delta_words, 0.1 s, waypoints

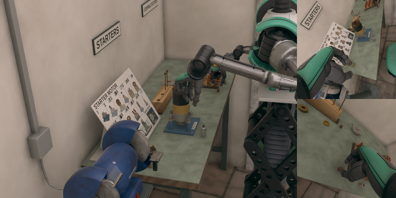R 341 904 2024, 0 100 0, -91 0 41, 11, tips 15 29 124, 15 65 126, 6 44 74, -10 40 66, -21 39 59. L 121 614 1242, 0 100 1, 38 1 -93, 24, tips 15 -27 124, 23 -67 125, 6 -66 125, -10 -41 66, -21 -39 60. Base. Camera 956, -2 44 90, 100 5 0

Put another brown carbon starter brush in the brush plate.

R right 1 down 1 away 2 tipaway 0 close 1t500500500i500500500m501500500r500500500l500501499 L up 1 away 2 tipaway 0 close 1t500500500i500500500m500500500l500500500 B500500500
